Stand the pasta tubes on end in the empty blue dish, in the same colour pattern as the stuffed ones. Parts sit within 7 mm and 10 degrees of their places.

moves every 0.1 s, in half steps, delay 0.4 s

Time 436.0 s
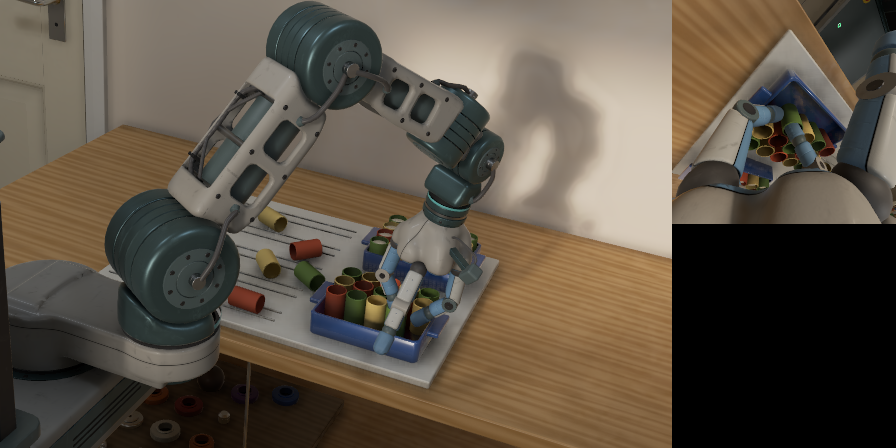C526 R540669544484598508409482537009t500486657i624500638m500514658r377500639e501568501

R419486522486508471500
R409492525484510467500
R403498525482510467500
R403502525480508469500
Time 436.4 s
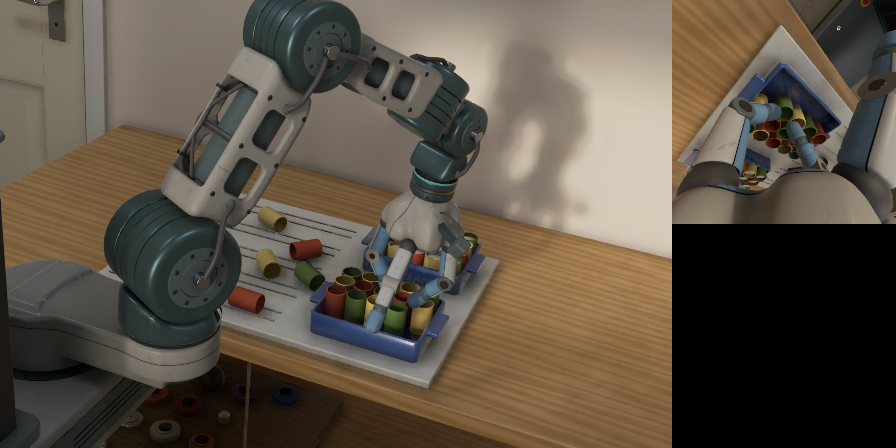C526 R534663546493600504409492540023t500478657i624500638m500521658r376500638e490562500

R403504527480508469500e453502549
R401508527482508469500e453512561
R399510526480508469500e450512581
R403514525480508471500e445518595
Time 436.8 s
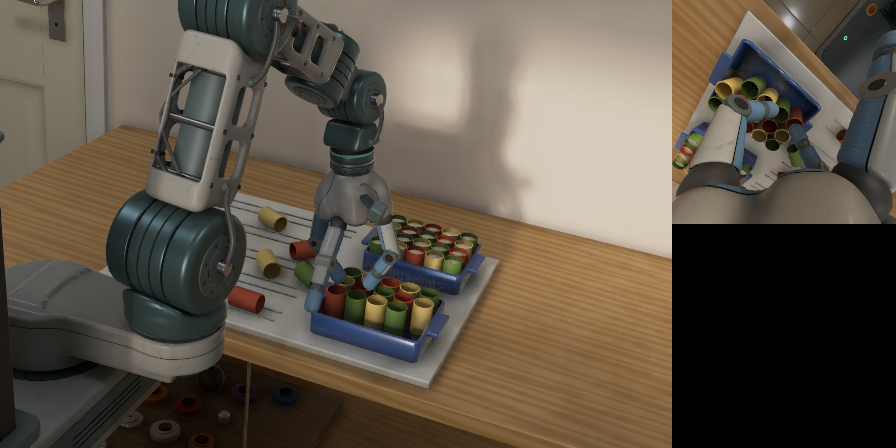C526 R515661551517598492413519546027t500477657i624500638m500523658r376500638e475557504

R411516527480508473500e439528595
R421516520483508475500
R435518518485506481500
R453518515489504487500
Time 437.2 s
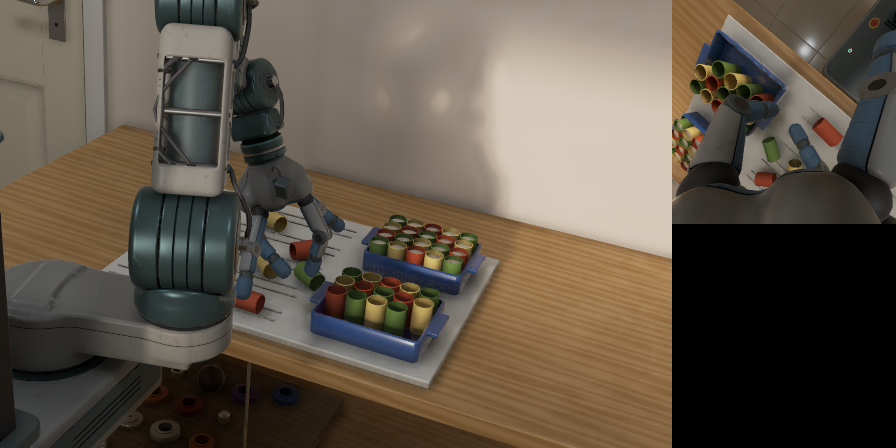C526 R495663556538590478423544547027t500477657i624500638m500523658r376500638e465560520

R470518508494502492500
R484514501
hold
R500500500500500500500
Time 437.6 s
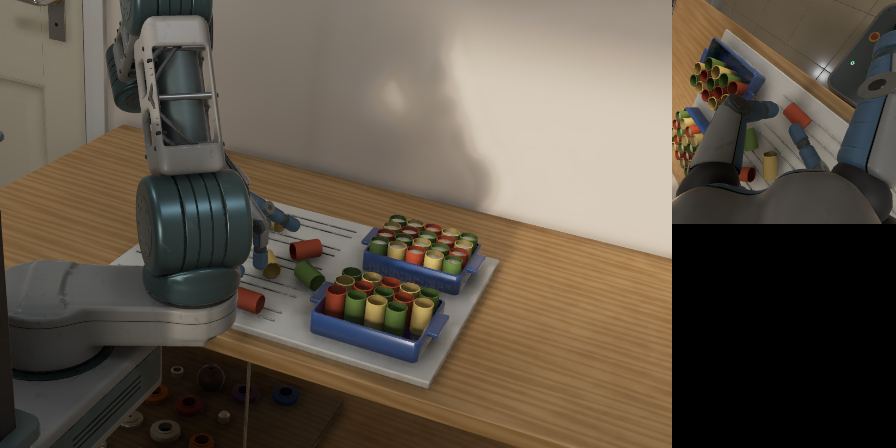C526 R479666560551579465435562544027t500477657i624500638m500523658r376500638e453566537

hold
R500500502
hold
hold
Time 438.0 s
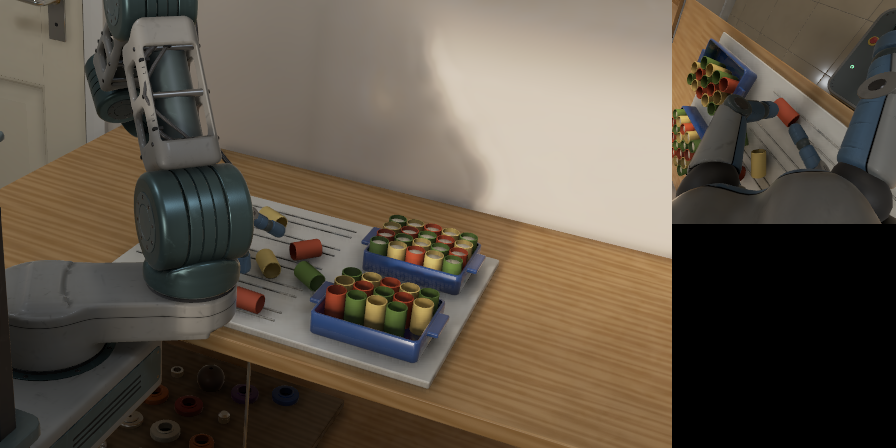C526 R476668560553577463437564543027t500477657i624500638m500523658r376500638e451568539

hold
R502514500
R504528500
R504530498
R506524498
